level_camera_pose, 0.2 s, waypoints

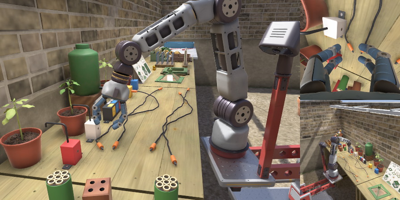R -153 320 696, -32 94 -12, 94 33 6, 43, tips 19 -29 146, 18 30 146, -18 30 146, -18 -30 146. Base. Camera 409, 0 33 95, 100 1 0
R462580424468594488594533506043t500500500i500500500m500500500r500500500 B500500500

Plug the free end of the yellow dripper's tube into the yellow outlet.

R460581423470595490595531506037t500503500i500496499m500496499r500505500
